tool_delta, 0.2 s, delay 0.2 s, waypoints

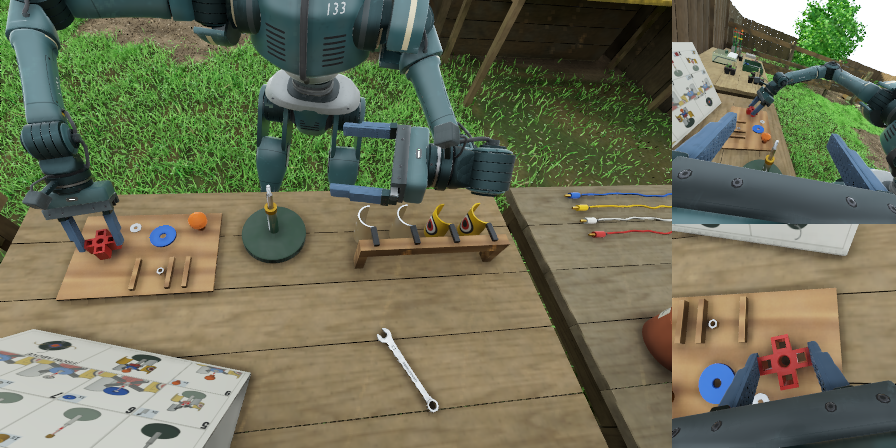R -432 610 321, 14 87 -48, -96 -1 -28, 57. L 47 346 344, -97 15 17, 16 -9 98, 110. Base. Camera 1462, 8 84 54, 100 -10 0

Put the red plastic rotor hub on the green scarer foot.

R532429451500500500490 L500500500 B500500500
